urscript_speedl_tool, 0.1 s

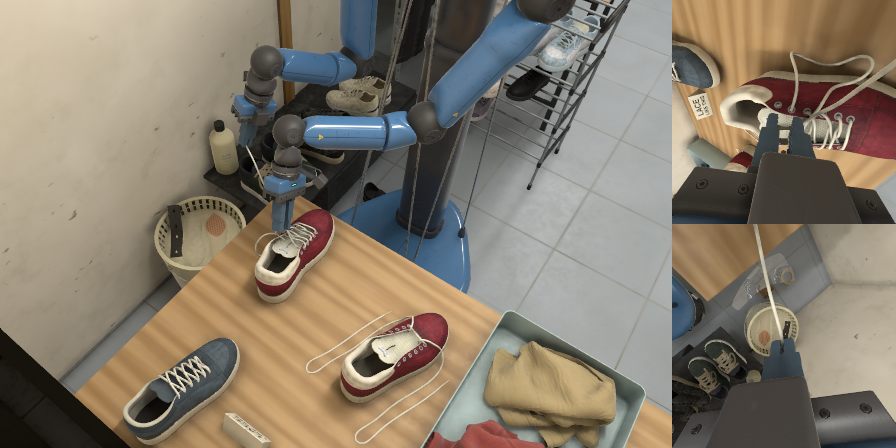R -210 1067 1036, -30 93 -20, -81 -36 -46, 3. L -108 1104 800, -11 86 -50, 58 46 67, 15. Base. Camera 2039, 1 81 59, 100 -2 0

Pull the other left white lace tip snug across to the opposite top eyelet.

speedl(in_tool([0.000, 0.000, 0.000, 0.00, 0.00, 0.00]), a=5) # right
rq_move(255) # right
speedl(in_tool([-0.079, -0.051, 0.054, 0.06, -0.06, -0.12]), a=5) # left
rq_move(214) # left
set_base([0.000, 0.000, 0.00])
